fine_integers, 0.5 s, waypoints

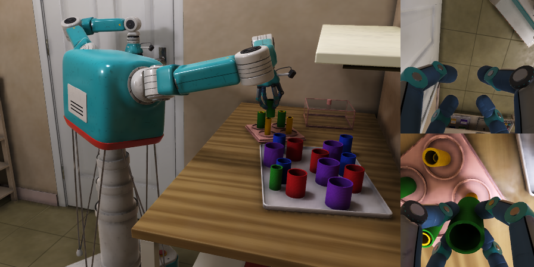R 450 -385 129, 15 -12 -98, -94 28 -18, 26, tips 0 -19 122, 19 0 122, 0 20 122, -20 0 122. L 302 385 161, -1 0 -100, 0 -100 0, 31, tips 0 23 123, 22 0 123, 0 -22 123, -22 0 123. Base. Camera -526 -1282 474, 56 76 -33, 81 -59 1
45017,-38494,12881,-18306,24746,-2916,2582,0,-1949,12241,1916,0,12220,0,1973,12240,-1986,0,12192,30227,38473,16119,-31391,12,91,3141,0,2262,12290,2221,0,12292,0,-2219,12292,-2219,0,12293,0,0,0

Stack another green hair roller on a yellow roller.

44954,-38148,12757,-18299,24730,-2879,1108,0,-1548,12048,1420,0,12031,0,1269,11968,-1478,0,12022,30199,38468,16135,-31392,11,94,3189,0,2274,12291,2306,0,12263,0,-2305,12263,-2304,0,12264,4,-1,0
